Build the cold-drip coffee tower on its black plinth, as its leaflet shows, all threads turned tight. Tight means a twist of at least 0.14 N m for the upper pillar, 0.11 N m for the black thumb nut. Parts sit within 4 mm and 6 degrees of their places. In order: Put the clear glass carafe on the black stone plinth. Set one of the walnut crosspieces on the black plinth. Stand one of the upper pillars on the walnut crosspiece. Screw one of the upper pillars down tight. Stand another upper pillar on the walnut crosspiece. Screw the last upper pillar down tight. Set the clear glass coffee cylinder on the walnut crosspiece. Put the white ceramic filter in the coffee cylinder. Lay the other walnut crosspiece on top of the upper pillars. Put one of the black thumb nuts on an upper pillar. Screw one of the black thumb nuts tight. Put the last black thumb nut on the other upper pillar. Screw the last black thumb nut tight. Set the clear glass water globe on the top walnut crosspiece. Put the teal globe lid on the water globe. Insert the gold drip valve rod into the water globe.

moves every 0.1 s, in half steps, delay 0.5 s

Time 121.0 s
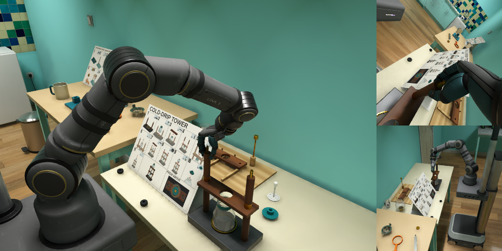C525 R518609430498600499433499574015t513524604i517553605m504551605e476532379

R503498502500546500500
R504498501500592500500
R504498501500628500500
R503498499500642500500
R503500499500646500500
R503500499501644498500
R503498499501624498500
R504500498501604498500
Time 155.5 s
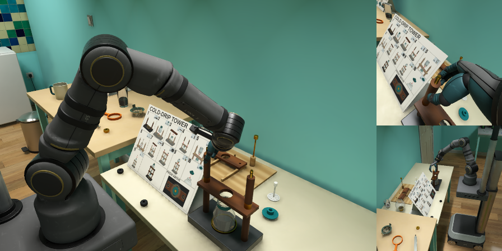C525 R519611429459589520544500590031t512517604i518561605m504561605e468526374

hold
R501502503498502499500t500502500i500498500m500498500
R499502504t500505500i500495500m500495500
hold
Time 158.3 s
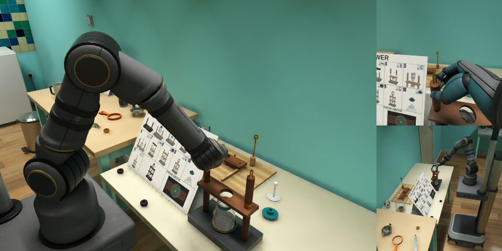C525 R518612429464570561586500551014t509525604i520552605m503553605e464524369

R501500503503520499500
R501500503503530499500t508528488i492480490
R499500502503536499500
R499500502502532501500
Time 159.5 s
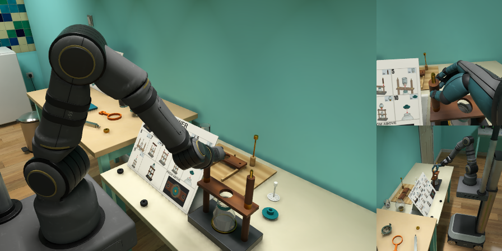C525 R518612428479570568596500529014t512525604i522552605m503551605e457521371

Ri497479490m501493497
Rt506529487i493477488
hold
Ri499480491
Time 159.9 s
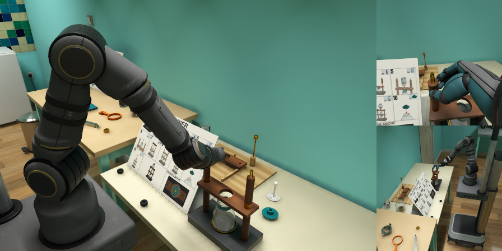C525 R518612428479570568596500529014t512525604i518552605m503551604e457520371

R502500501500500500500
hold
hold
R501500503t505529487i502482492m500494497
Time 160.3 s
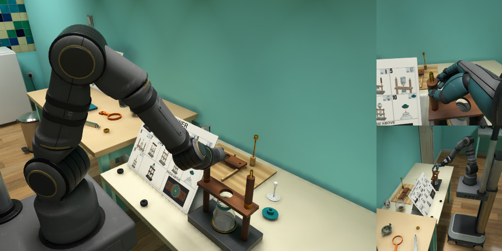C525 R519612427479570568596500529013t514525604i517552605m503550604e457521371

R502500501
hold
Rt504528487i500480491m501496498
hold
Ri498479491m500498500
Rt504526488i494478489m500498499
hold
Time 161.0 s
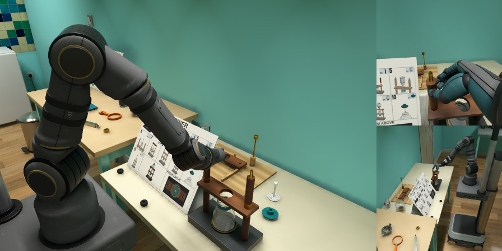C525 R519612427480570568596500529012t515526604i517552605m503548603e457520370

Rt504525489i499480491
Rt505519492i500485494
R497498515t502506498i500495498m500501500
R497496519503498499500t499497501i499502501m500501501
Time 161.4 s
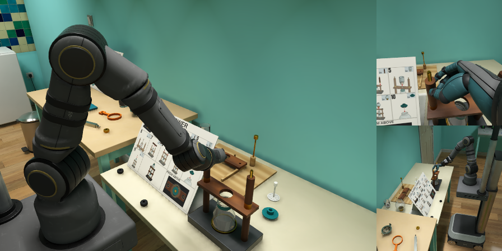C525 R519612426479570568596501528009t514527603i519552605m504545602e457521370

R498496518503496499500t500496501i500503501m500502501
R496498517503494499500t501495501i500504501m500503501
R500498514503474499500t502495500m500503500
R504498515503446499500t503494500i500505499m500506500
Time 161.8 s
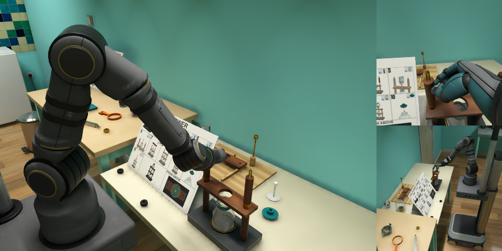C525 R519612426480570568596500528001t513532602i516549604m504544601e457521370

R506498516500424500500t503490501i501509500m500513503
R506500513500412500500t503490502m500516504
R506502509498408499500t503492502i501504501m500509503
R506502506500408500500t500498501
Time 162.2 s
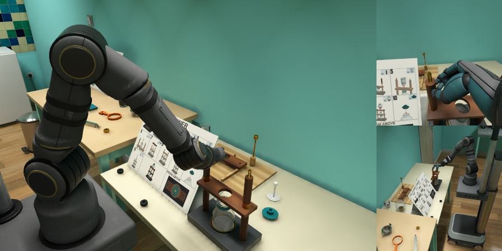C525 R519612428479570568595500530009t510528603i516553605m504546602e457521370

R503502507500408500500t499501500
R501502506497410501500
R501502503497432501500
R502502501497460501500t500501500
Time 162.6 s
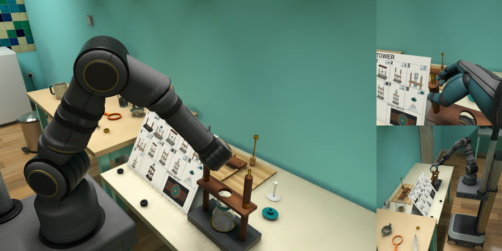C525 R519611430454569555576499565031t513517604i517561605m504560605e467525369

hold
hold
hold
hold
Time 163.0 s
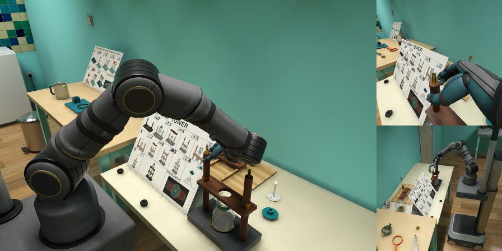C525 R518612430432569525533499594032t513517604i517561606m504561605e481536371

hold
hold
R499498502
hold
hold
R501498503
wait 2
R500500500
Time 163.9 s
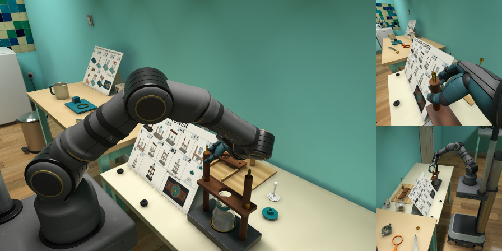C525 R518612430430569516522500597031t513517604i517561606m504561605e485541373

Rt500504500i501495500m500495500
R499502502t500505500i501494500
Ri500494500m500495500
R501502503501502498500t500504500i500494500m500495500
